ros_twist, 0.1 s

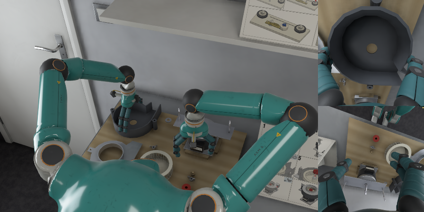R 318 -95 212, 0 1 -100, -34 94 1, 92, tips 0 -55 146, 12 54 147, -12 54 147. L 525 257 57, 0 0 -100, 100 1 0, 126, tips 0 88 137, 12 -92 135, -12 -92 135. Base. Camera -441 -353 1207, 64 32 -70, 39 -92 -6

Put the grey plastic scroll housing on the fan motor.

right_twist: {linear: {x: 0.000, y: 0.000, z: 0.000}, angular: {x: 0.00, y: 0.00, z: 0.00}}
right_gripper: {position: 0.092}
right_thumb: {thumb_x: 0.000, thumb_y: 0.000, thumb_z: 0.000}
right_index: {index_x: 0.000, index_y: 0.000, index_z: 0.000}
right_middle: {middle_x: 0.000, middle_y: 0.000, middle_z: 0.000}
left_twist: {linear: {x: -0.001, y: 0.000, z: 0.062}, angular: {x: 0.00, y: 0.00, z: 0.00}}
left_gripper: {position: 0.126}
left_thumb: {thumb_x: 0.000, thumb_y: 0.000, thumb_z: 0.000}
left_index: {index_x: 0.000, index_y: 0.000, index_z: 0.000}
left_middle: {middle_x: 0.000, middle_y: 0.000, middle_z: 0.000}
cmd_vel: {linear: {x: 0.000, y: 0.000}, angular: {z: 0.00}}
